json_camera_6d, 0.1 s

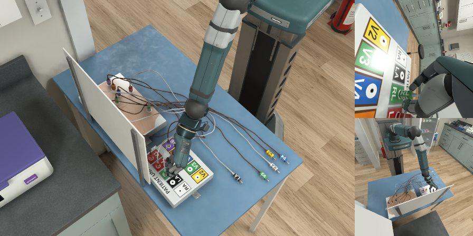R -33 173 1247, -56 55 62, 7 78 -63, 10, tips 14 30 124, 16 66 126, 7 44 66. Base. Camera 1199, 1 -55 -83
{"arm": {"position": [-0.033, 0.173, 1.247], "rotation": [0.825, 0.307, 0.473, 0.069, 0.778, -0.625], "gripper": 0.010, "thumb": [0.014, 0.030, 0.124], "index": [0.016, 0.066, 0.126], "middle": [0.007, 0.044, 0.066]}, "base": [0.000, 0.000, 0.000]}

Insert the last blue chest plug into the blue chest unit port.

{"arm": {"position": [-0.018, 0.143, 1.222], "rotation": [0.825, 0.301, 0.477, 0.078, 0.777, -0.625], "gripper": 0.011, "thumb": [0.015, 0.030, 0.124], "index": [0.015, 0.065, 0.126], "middle": [0.007, 0.044, 0.072]}, "base": [0.000, 0.000, 0.000]}
